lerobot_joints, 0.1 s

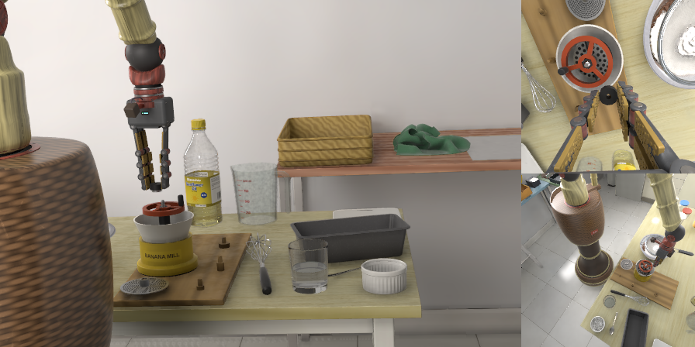R joints -14 53 5 87 0 35 4, 677 165 201, 0 0 -100, -19 98 0, 27. Torso joints 400. Base. Camera -828 -961 595, 85 49 -21, 49 -87 -6
{"j1.pos": -14.3, "j2.pos": 53.2, "j3.pos": 4.7, "j4.pos": 87.3, "j5.pos": -0.2, "j6.pos": 34.6, "j7.pos": 3.8, "grip.pos": 21, "t1.pos": 400.2, "forward.pos": 0.0, "left.pos": 0.0, "turn_left.pos": 0.0}

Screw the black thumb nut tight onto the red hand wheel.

{"j1.pos": -13.9, "j2.pos": 51.4, "j3.pos": 5.7, "j4.pos": 88.7, "j5.pos": -0.4, "j6.pos": 34.0, "j7.pos": -22.9, "grip.pos": 16, "t1.pos": 400.2, "forward.pos": 0.1, "left.pos": -0.1, "turn_left.pos": 0.0}
